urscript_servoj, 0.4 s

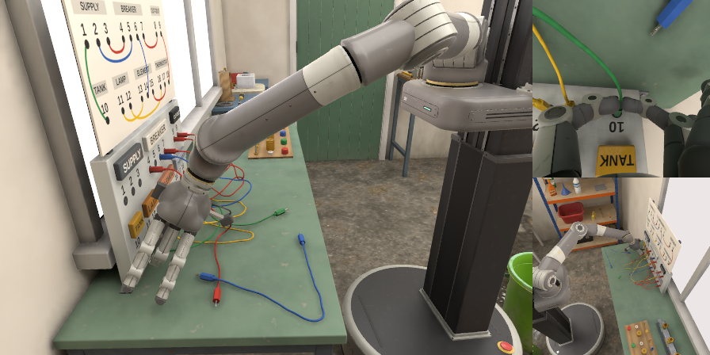R joints -53 81 -53 66 -99 -34 89, 820 316 43, 54 4 -84, -2 100 3, 0, tips 0 -14 156, 30 118 163, 0 10 158, -30 117 163. Torso joints 818. Camera 623 925 479, -5 -91 -41, -100 8 -4
servoj([-0.9298, 1.4052, -0.9327, 1.1561, -1.7358, -0.5999, 1.5617])
rq_move(255)
set_thumb([0.000, -0.014, 0.156])
set_index([0.030, 0.118, 0.163])
set_middle([0.000, 0.010, 0.158])
set_ring([-0.030, 0.117, 0.163])
set_torso([0.818])

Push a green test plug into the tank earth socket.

servoj([-0.9600, 1.3682, -0.9239, 1.2211, -1.7211, -0.5782, 1.5156])
rq_move(212)
set_thumb([0.000, -0.028, 0.159])
set_index([0.030, 0.125, 0.156])
set_middle([0.000, 0.021, 0.160])
set_ring([-0.030, 0.124, 0.157])
